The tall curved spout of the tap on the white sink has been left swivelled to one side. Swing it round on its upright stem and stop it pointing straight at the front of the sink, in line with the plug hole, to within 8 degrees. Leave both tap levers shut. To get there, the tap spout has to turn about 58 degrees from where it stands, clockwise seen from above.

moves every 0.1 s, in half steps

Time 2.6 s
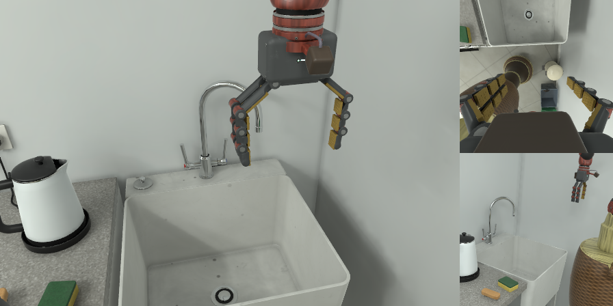C530 R520570370500600500598500520132e466450296

R498496498500500500460
R497498506500500500460
R497500520502498498460
R497504546505496497500
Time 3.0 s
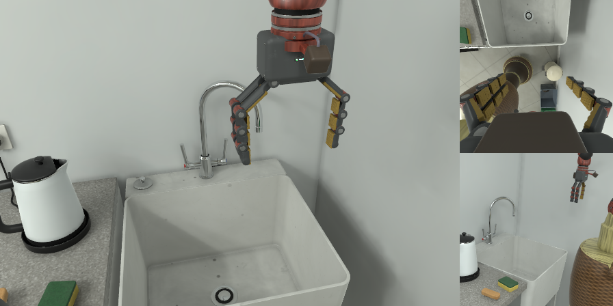C530 R520571373500600501598499521127e466450297

R496506574507492495460
R495510596507490493460
R495512609509488491465
R494512614512486490500
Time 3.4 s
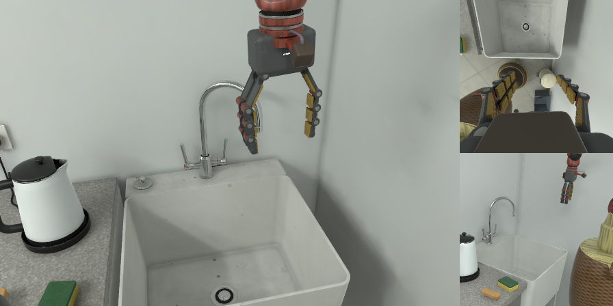C530 R519574393505600506596494528092e469453308

R494510614514484488500
R492510612516482488500
R492512612516482488500
R494512612516482488500
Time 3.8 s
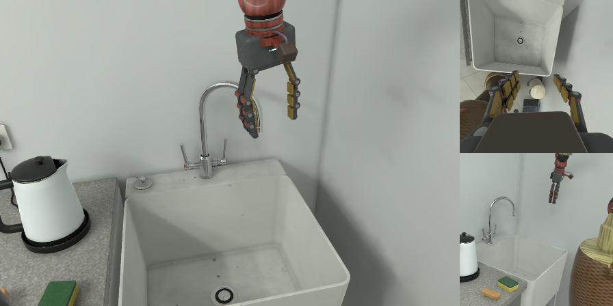C530 R518577417511598515591484538080e471458320

R494512614516482486500
R494512616516480486500
R492514616516480486500
R492514614516480486500
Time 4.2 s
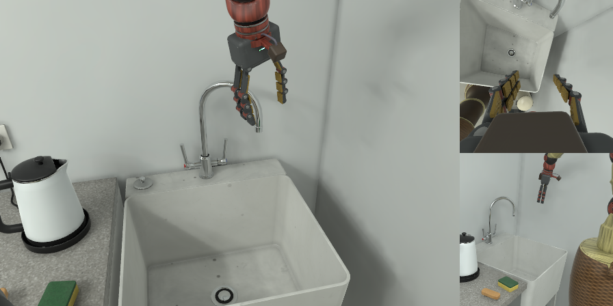C530 R516580441517595527584472547080e472465333

R492514614516480486500
R492512614516482488500
R492514614516482488500
R492516614516482488500
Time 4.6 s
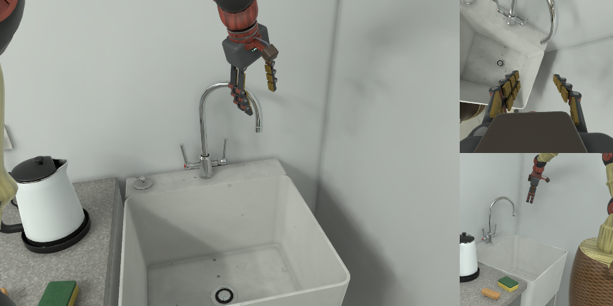C530 R515584465520590538574461554080e473475346

R490518612516484488500
R489518610514484488500
R489518608514486490500
R488520599511488492500
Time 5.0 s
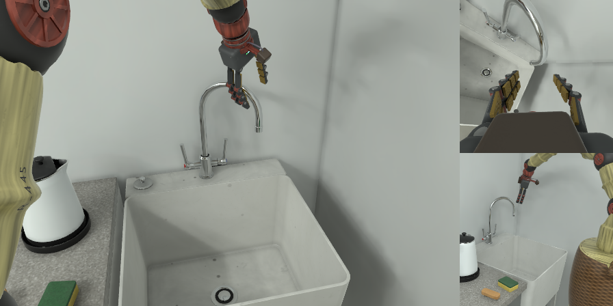C530 R512589488522586547566452558080e473487359

R490522590509490491500
R490524573507492493500
R492524562
R495524546
